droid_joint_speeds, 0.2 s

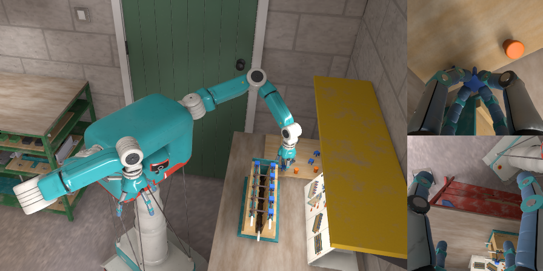R joints 114 83 -69 119 -52 103 157, 323 -266 368, -1 1 -100, 0 100 1, 126, tips 0 -73 123, 72 0 123, 0 72 123, -72 0 123. L joints 96 88 -122 93 -71 56 61, 425 522 58, 0 0 -100, 67 74 0, 17, tips 0 14 123, 15 0 123, 0 -17 124, -16 0 123. Torso joints 392. Base. Camera 1027 -716 1287, -53 58 -62, 73 69 1

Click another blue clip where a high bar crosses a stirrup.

[0.00, 0.00, 0.00, 0.00, 0.00, 0.00, 0.00, 0.00, 0.000, 0.000, 0.000, 0.000, 0.000, 0.000, 0.000, 0.000, 0.000, 0.000, 0.000, 0.000, 0.37, 0.32, 0.17, 0.25, -0.07, 0.38, -0.01, 0.98, 0.000, 0.000, 0.000, 0.000, 0.000, 0.000, 0.000, 0.000, 0.000, 0.000, 0.000, 0.000, 0.000, 0.000, 0.000, 0.00]
